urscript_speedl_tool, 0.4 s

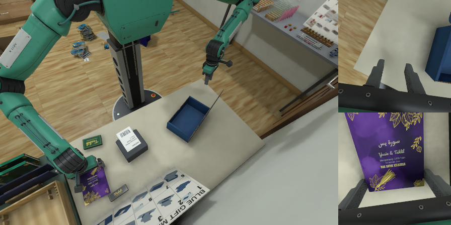R -305 795 131, 1 100 -1, -87 0 -49, 110. L 299 673 644, 14 99 -10, -58 0 -81, 40. Base. Camera 1613, 8 86 51, 100 -9 0

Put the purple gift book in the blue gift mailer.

speedl(in_tool([0.089, 0.022, -0.092, 0.30, 0.01, 0.05]), a=5) # right
rq_move(0) # right
speedl(in_tool([0.000, 0.000, 0.000, 0.00, 0.00, 0.00]), a=5) # left
rq_move(163) # left
set_base([0.000, 0.000, 0.000])
